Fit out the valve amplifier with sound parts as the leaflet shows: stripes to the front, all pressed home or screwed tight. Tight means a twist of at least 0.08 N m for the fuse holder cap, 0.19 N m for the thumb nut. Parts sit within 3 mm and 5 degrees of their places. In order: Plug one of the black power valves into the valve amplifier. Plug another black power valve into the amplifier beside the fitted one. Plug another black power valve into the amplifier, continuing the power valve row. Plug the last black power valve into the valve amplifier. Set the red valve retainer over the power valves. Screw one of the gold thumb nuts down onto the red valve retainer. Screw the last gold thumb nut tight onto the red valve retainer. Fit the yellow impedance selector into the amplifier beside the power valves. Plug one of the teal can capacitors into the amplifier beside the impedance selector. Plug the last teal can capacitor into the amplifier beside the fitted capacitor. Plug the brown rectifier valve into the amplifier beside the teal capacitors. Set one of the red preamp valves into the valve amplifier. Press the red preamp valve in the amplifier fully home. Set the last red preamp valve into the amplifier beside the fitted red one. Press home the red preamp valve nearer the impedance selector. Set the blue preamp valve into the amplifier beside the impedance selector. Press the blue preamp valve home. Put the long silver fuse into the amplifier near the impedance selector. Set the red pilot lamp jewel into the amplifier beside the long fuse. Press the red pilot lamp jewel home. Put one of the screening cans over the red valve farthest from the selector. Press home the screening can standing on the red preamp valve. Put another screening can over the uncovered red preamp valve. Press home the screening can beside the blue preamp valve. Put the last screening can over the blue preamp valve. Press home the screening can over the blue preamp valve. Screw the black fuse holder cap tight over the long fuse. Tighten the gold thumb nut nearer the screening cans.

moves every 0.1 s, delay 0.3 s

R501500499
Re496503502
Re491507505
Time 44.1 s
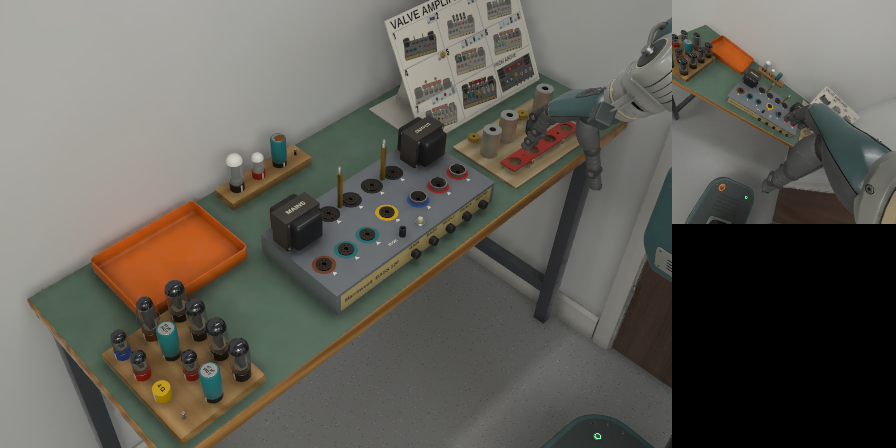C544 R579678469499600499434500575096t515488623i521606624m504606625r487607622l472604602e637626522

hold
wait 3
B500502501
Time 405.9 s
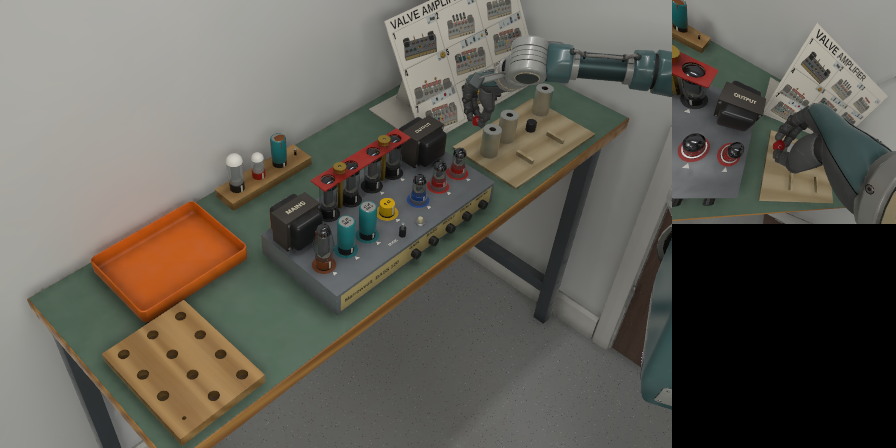C544 R571747587501600501454499589010t515533624i523560625m506557625r490543556l478541551e663697543

R472502455e472510507
R472505455e469509506
R473508455e466513504
R474514456e464515502
R476520459500500500500e465516500
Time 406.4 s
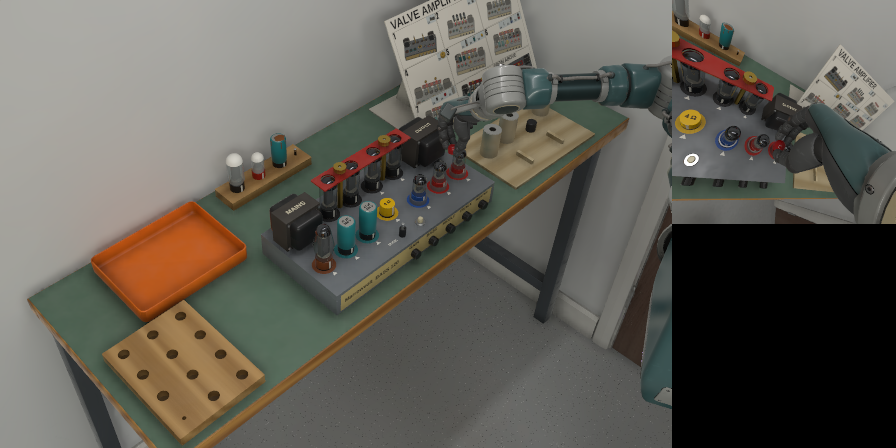C544 R555747560500600501454499589010t515533624i523560625m506557625r490543556l478541551e651702546

R480527466
R485532474
R492531485
R497524493
R500513498
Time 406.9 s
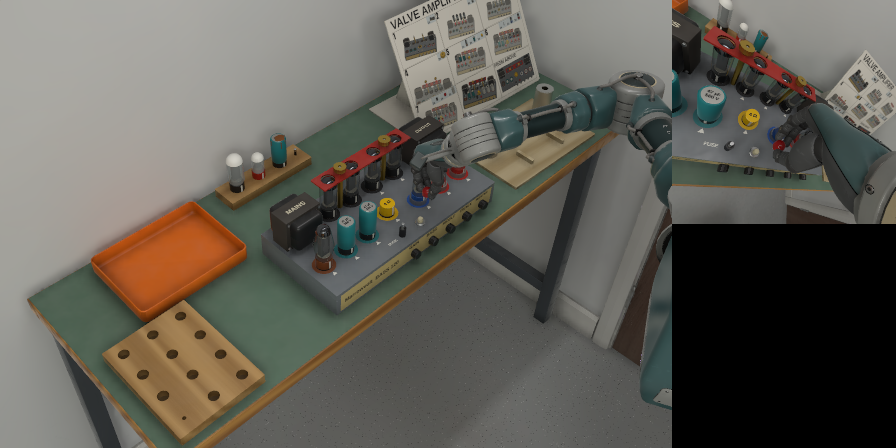C544 R542758539501600501454499589010t515533624i523560625m506557625r490543556l478541551e632710547

hold
R501499499t500511497
hold
hold
hold
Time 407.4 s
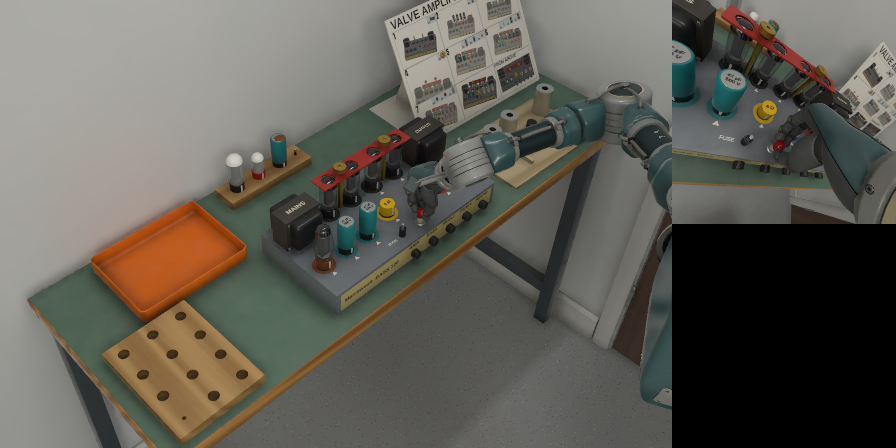C544 R540767537501600501454500589010t515533624i523560625m506557625r490543556l478541551e629715546

hold
R500499500
hold
hold
hold
hold
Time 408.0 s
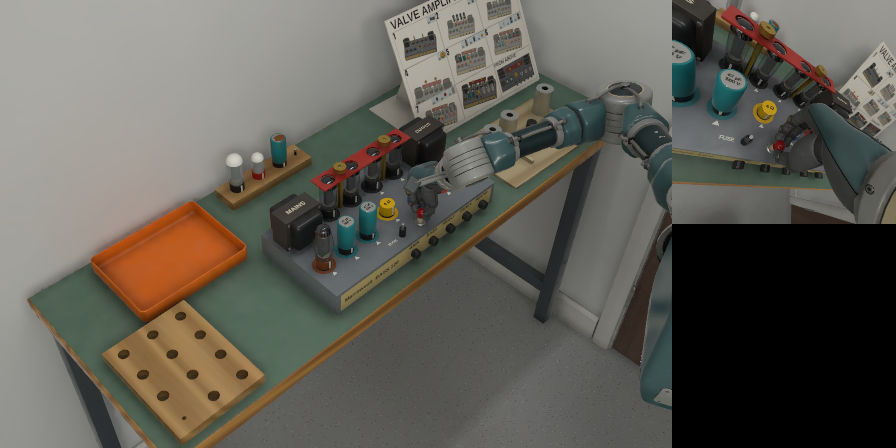C544 R540767537501600501454500589010t515533624i523559625m506557625r490543556l478541551e629715546

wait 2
R501500499500500501500
R502500499500500504500
R502500499500500505500
R502500499501500505500
R501502499501500504500
R501504499
R500505499
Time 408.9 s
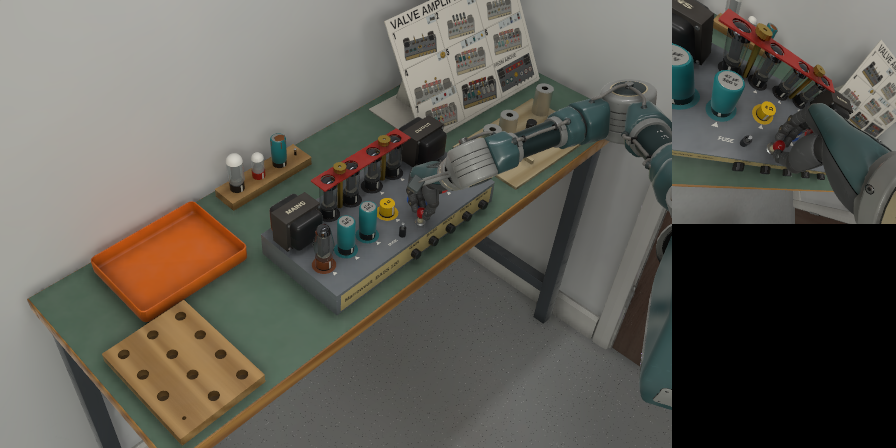C544 R540767537496600501454498589010t515533624i523559625m506557625r490543556l478541551e631715546

R500505499
R500505498
R501505498
R501504499
hold
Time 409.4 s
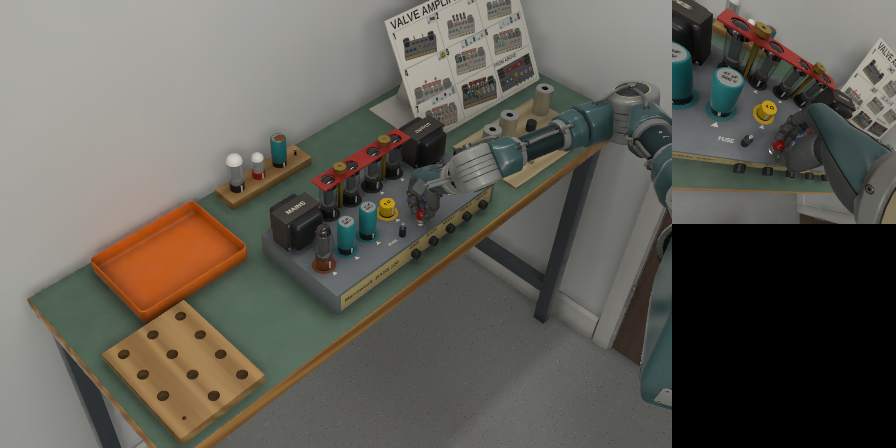C544 R540769537493600501454495589010t515533624i523559625m506557625r490543556l478541551e632715546

hold
Rm500496499
hold
Rt502518494i498489496m500493497r500500501l500500501
R501501499t503527489i498485494m499489494
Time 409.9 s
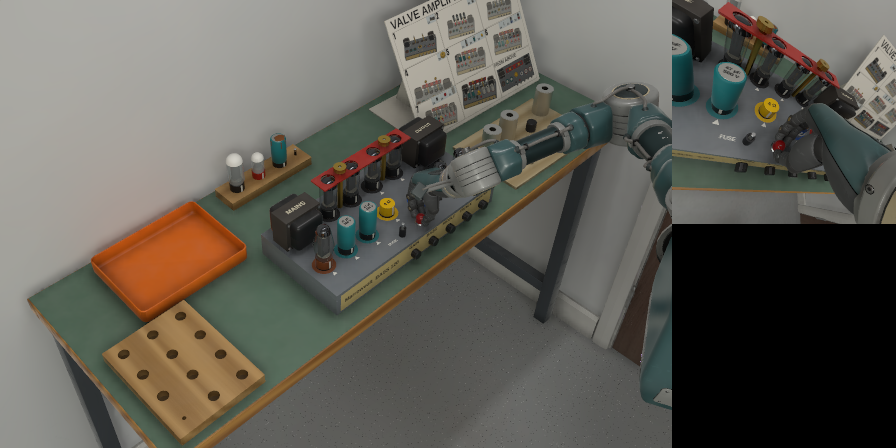C544 R540771537493600501454495589010t515533624i523559625m506557625r490543556l478541551e632716546

R501503499
R501504499t503528489i497484494m499488495r500500499l500500499
Rm500489495
R500503500500500500500
hold
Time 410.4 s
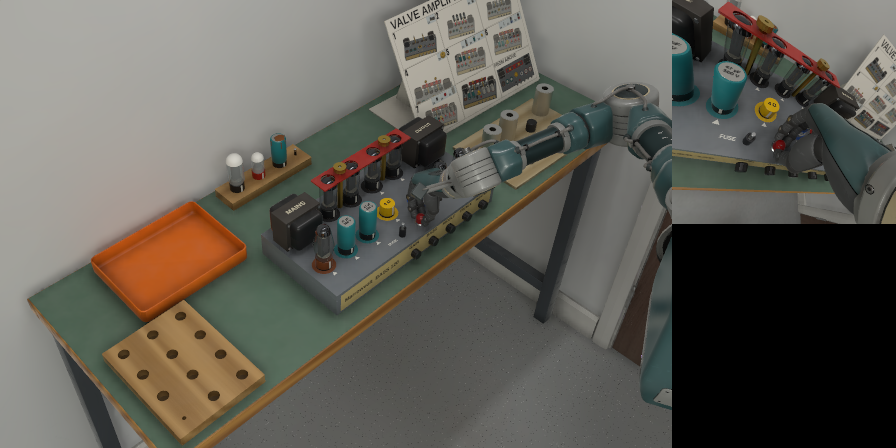C544 R540771537493600501454495589008t515534624i524558625m505556624r490543557l478541552e632716546

R501504499
hold
R501502499t501514495i499492497m500494497
R501501499t500499500i500499500m500499500
R501499499i500501500m500501500
R501498499t500499500i499502500m500502500
